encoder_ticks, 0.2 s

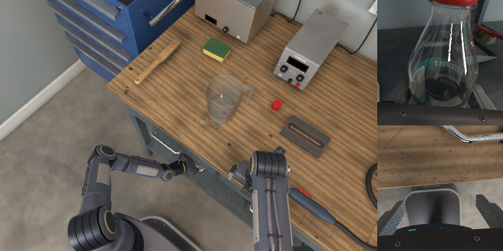R joints -25 22 3 87 -19 82 33, 435 -93 863, 0 0 -100, 0 -100 0, 110. L joints 56 107 36 77 -69 -30 -40, 578 148 352, 85 -41 -34, -43 -90 0, 71. Torso joints 267. Camera 186 -63 1683, 33 26 -90, 62 -78 0
1765,2295,2087,3034,1831,2980,2420,110,2686,3261,2458,2920,1260,1702,1598,71,267

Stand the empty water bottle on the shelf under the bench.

1765,2295,2087,3035,1831,2980,2419,110,2649,3300,2456,2840,1199,1710,1669,62,267
